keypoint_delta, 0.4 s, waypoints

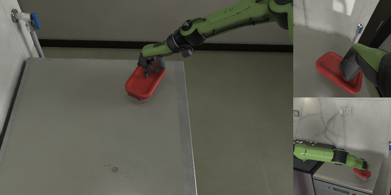R 31 792 639, -20 94 -28, -96 -12 26, 0, tips 21 44 81, 17 46 124, 6 44 75, -10 40 66. Camera 868, 3 83 56, 100 -4 0

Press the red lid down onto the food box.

R505507494491501508493501512t500500500i500501500m500500500r500500500
